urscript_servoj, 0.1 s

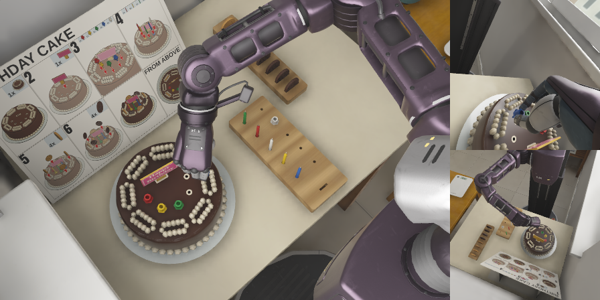R joints 91 28 -105 99 127 -58 -72, 392 18 170, -3 3 -100, -60 80 4, 2, tips 13 29 104, 14 49 105, 5 38 53, -8 36 47, -18 35 43. Torso joints 651. Base. Camera 140 213 991, 28 -28 -92, -72 -70 -1
servoj([1.5885, 0.4951, -1.8324, 1.7340, 2.2145, -1.0119, -1.2537])
rq_move(249)
set_thumb([0.013, 0.029, 0.104])
set_index([0.014, 0.049, 0.105])
set_middle([0.005, 0.038, 0.053])
set_ring([-0.008, 0.036, 0.047])
set_little([-0.018, 0.035, 0.043])
set_torso([0.651])
set_base([0.000, 0.000, 0.0000])

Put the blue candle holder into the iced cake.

servoj([1.5317, 0.3736, -1.8061, 1.5970, 2.2112, -1.0542, -1.3243])
rq_move(255)
set_thumb([0.014, 0.041, 0.100])
set_index([0.015, 0.038, 0.101])
set_base([0.000, 0.000, 0.0001])
